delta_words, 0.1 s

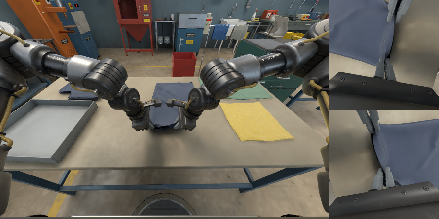R 57 414 312, -31 93 21, -1 -22 98, 8. L -61 413 310, 31 93 21, 1 21 -98, 5. Base. Head 0 45. Camera 1285, 0 71 71, 100 0 0

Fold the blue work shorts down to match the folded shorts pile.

R up 16 near 17 tipaway 0 close 3 L up 16 near 16 tipaway 1 open 1 B500500500
